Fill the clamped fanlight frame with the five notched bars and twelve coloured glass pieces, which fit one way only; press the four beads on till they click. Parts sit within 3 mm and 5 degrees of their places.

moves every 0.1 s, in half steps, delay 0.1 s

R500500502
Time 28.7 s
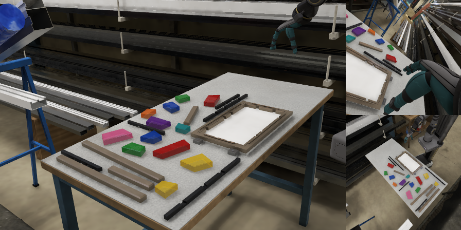C523 R596571558500600501444500583080t513490603i518589604m503590605e670514485

R502494502
R502480502e500482500
R502460502e500464500
R500446502e500448500
R500444502e500446500
R500452502e500448500
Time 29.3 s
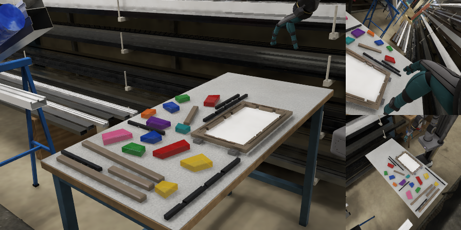C523 R596565558500600501444499583080t513490603i518589604m503590605e670510485

R500468502e500460500
hold
hold
hold
hold
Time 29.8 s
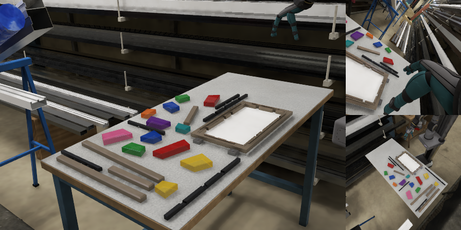C523 R596559558500600501444499583080t513490603i518589604m503590605e670502485

hold
hold
B505498502
B514495506
B524491510
R500502508 B534488513
